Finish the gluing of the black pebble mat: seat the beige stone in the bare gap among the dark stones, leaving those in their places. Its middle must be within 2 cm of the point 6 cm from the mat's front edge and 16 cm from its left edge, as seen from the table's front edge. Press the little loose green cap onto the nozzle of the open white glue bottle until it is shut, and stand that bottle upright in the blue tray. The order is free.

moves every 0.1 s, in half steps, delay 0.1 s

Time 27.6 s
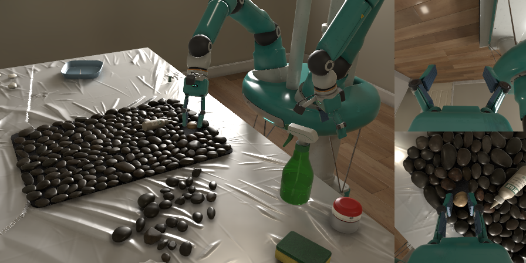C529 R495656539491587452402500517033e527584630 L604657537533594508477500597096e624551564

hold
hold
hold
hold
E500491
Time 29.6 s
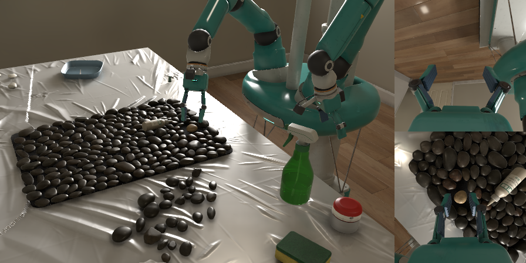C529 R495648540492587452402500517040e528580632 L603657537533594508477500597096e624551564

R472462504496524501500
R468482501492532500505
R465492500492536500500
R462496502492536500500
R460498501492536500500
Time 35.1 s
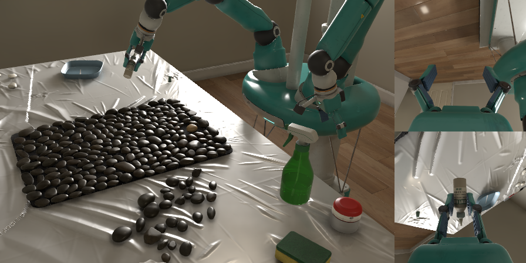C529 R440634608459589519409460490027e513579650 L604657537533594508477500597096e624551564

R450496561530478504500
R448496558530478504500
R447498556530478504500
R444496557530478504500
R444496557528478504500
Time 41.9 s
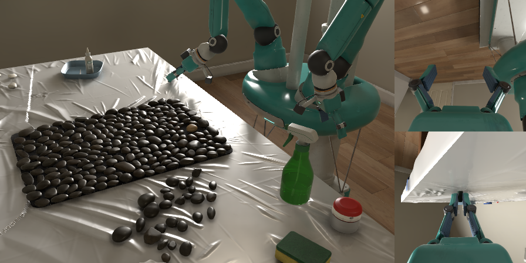C529 R474657636427565522471500404010e525561665 L604657537533594508477500597096e624551564

hold
R500454500
R495412503
R473408507
R445426511
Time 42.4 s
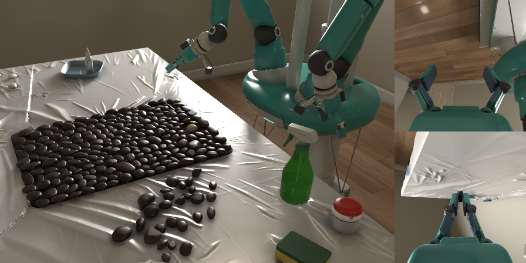C529 R473645637427565522471499404010e529557670 L604657537533594508477500597096e624551564

R420450517
R409466520
R405474521
R404478523
R402478522
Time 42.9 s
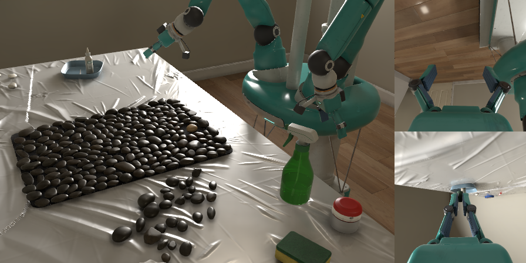C529 R450634641427565522471500404010e527557678 L604657537533594508477500597096e624551564

R403478520
R403478520
R405478521
R405480521
R407484519
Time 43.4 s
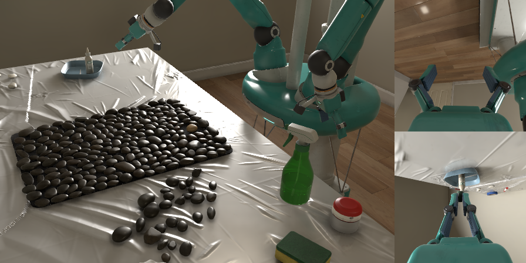C529 R424629647427565522471500404010e518563678 L604657537533594508477500597096e624551564

R420492517
R436498513
R456498508
R476500506
R491498502
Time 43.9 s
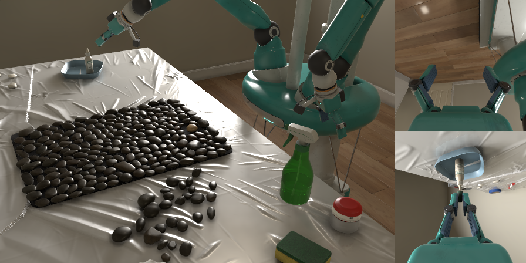C529 R406627651427565522471500404010e508573676 L603657537533594508477500597096e624551564

R498498499
hold
hold
hold
R479500509
R454502514
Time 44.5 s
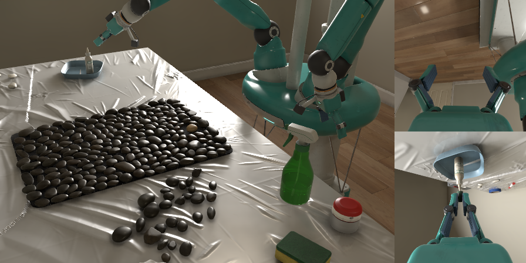C529 R403628651427565522471500404010e506575675 L604657537533594508477500597096e624551564

R445504518
R449502517
R470506512
R491514504
R500518500
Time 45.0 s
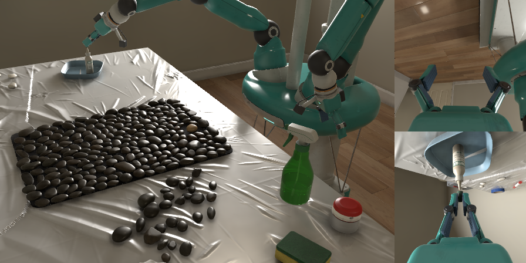C529 R393630655427565522471500404010e500585673 L603657537533594508477500597096e624551564

R502520501
R500518500
R500514500
R502512501
R502510501
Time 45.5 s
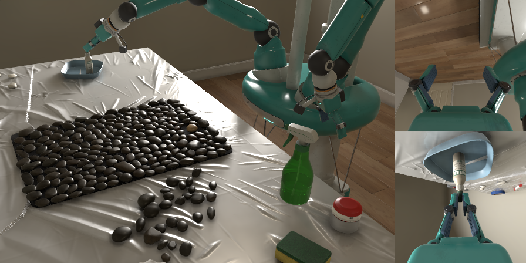C529 R393635655427564522471500404010e500586673 L604657537533594508477500597096e624551564

R502512501
R500516500
R500516500
hold
hold
hold
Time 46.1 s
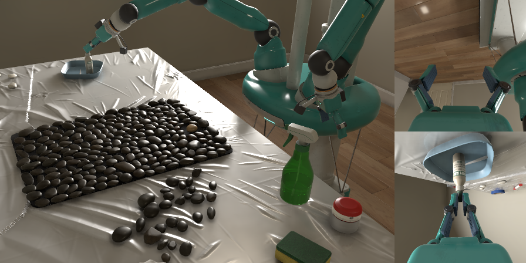C529 R393635655426563522471499404010e500586673 L604657537533594508477500597096e624551564

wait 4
R500506500
R500498500
R500488500
R502482501
R502482501
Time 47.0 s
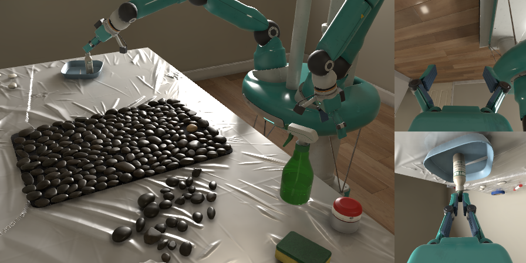C529 R393634654427565522471500404010e500585673 L603657537533594508477500597096e624552564

hold
hold
hold
hold
R499502502
R499506502
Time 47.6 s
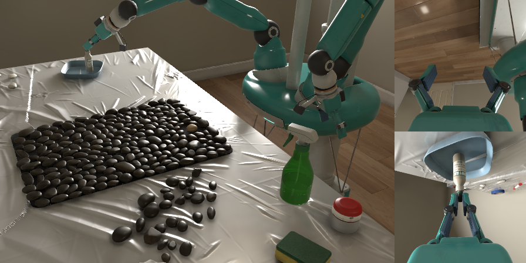C529 R393633654427565522471500404010e500585673 L603657537533594508477500597096e624551564

R500510500
R502508501499500502530
hold
R502500501500500500500
hold
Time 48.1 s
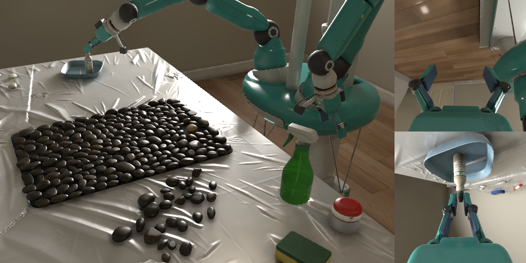C529 R393636655426564522471499404025e500586673 L603657537533594508477500597096e624551564

hold
R500496500
hold
hold
R522476496
R543456487
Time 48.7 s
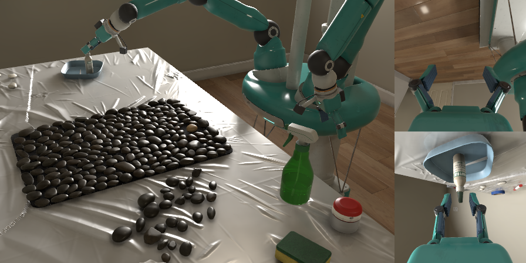C529 R393636655427564522471500404040e500586673 L603657537533594508477500597096e624551564

R559448483
R568452482
R572454479
R572456479
R546472486
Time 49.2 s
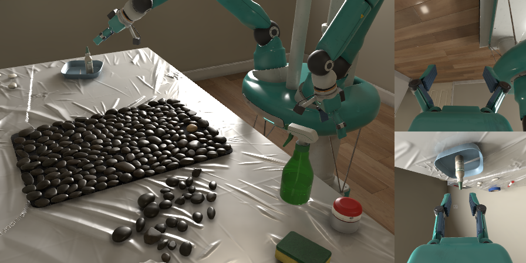C529 R409624650426564522471499404040e510571676 L603657537534594508477500597096e624552564

R516490496
hold
hold
hold
hold
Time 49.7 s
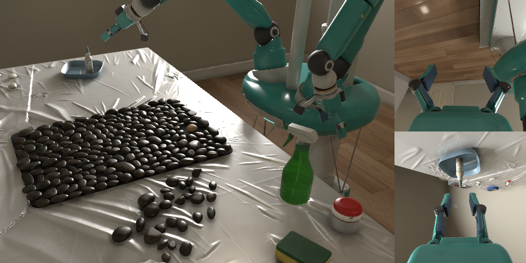C529 R415621648426564522471499404040e514567677 L604657537533594508477500597096e624551564

hold
hold
hold
hold
hold
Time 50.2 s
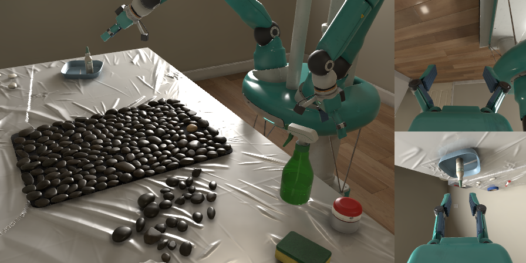C529 R415621648427564522471500404040e514567677 L604657537533594508477500597096e624551564

hold
hold
hold
hold
hold
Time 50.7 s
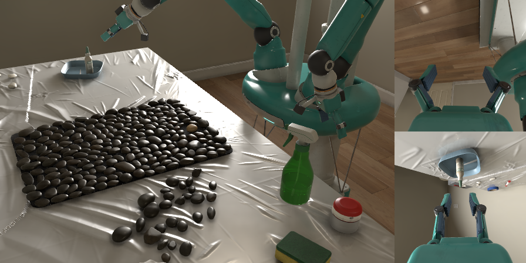C529 R415621648427564522471500404040e514567677 L604657537533594508477500597096e624551564

done
